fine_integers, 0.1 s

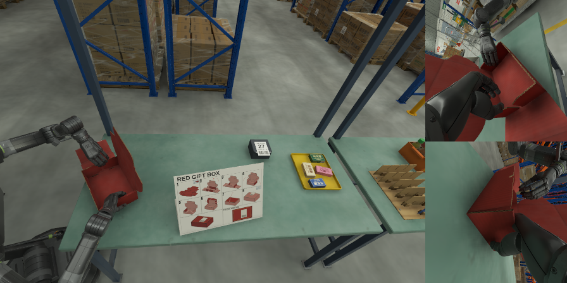R 532 -188 27, 63 13 -77, -2 99 15, 7, tips 14 38 124, 21 60 123, 4 61 124, -12 62 122, -27 64 110. L 508 44 118, 26 2 -96, -7 100 0, 21, tips 15 -29 124, 21 -65 125, 4 -64 125, -12 -64 122, -27 -67 109. Base. Camera 539 -802 1014, 45 54 -71, 82 -56 9
53240,-18822,2680,436,24578,1927,686,1399,3837,12428,2117,5953,12305,390,6092,12443,-1249,6215,12211,-2728,6363,10959,50803,4447,11845,-989,28746,141,2064,1547,-2881,12384,2112,-6459,12521,378,-6431,12501,-1214,-6438,12197,-2745,-6682,10922,0,0,0

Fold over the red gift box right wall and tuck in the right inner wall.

53279,-18650,320,222,24056,1894,945,1511,3803,12413,2117,6106,12306,391,6241,12432,-1245,6302,12200,-2731,6516,10955,50894,4443,11776,-990,28760,159,2058,1536,-2894,12383,2110,-6466,12519,354,-6394,12498,-1212,-6368,12152,-2736,-6690,10920,10,0,2
